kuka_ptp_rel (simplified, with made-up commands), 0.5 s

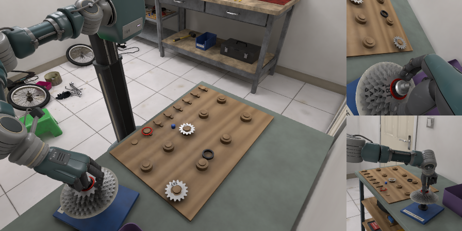R joints 51 93 -62 69 131 -63 -69, 428 -587 137, 2 0 -100, 83 56 2, 53, tips 15 11 124, 24 79 125, 7 79 125, -10 40 62, -21 40 57. Torso joints 713. Base. Camera 815 -719 653, -42 61 -67, 84 55 -4

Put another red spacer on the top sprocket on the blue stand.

PTP_REL {A1 1.04, A2 0.40, A3 1.69, A4 0.47, A5 -1.68, A6 -1.92, A7 1.92}
GRIP(67.6)
SET_thumb({thumb_x -0.1, thumb_y -8.9, thumb_z -0.2})
SET_index({index_x 0.0, index_y 10.1, index_z 0.0})
SET_middle({middle_x 0.0, middle_y 11.6, middle_z 0.0})
SET_ring({ring_x 0.1, ring_y -0.4, ring_z 3.5})
SET_little({little_x 0.2, little_y -0.6, little_z 1.5})
